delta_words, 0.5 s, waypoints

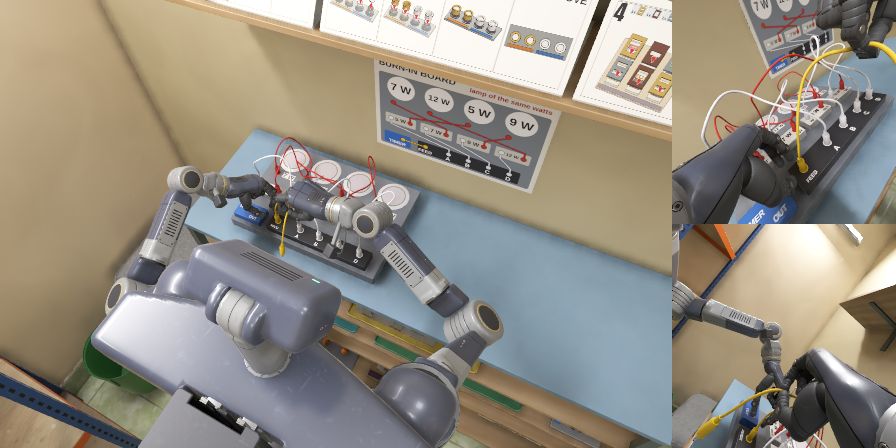R -212 987 694, -59 74 31, -65 -67 35, 0, tips 18 39 106, 19 51 108, 7 45 63, -10 43 56, -22 42 51. L -289 1108 782, 29 94 -16, -77 13 -63, 19, tips 15 -30 124, 25 -64 126, 5 -64 126, -10 -42 58, -22 -41 52. Base. Camera 1202, -8 83 55, 100 9 0

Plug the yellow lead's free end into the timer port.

R left 37 up 3 away 28 tipaway 0 open 1t500507496i502493496m500500500r500500500l501500500 L left 62 up 19 near 16 tipnear 9 ccw 12 tipright 3 open 7t500504500i499496500m501498500r500501507l500501505 B500500500
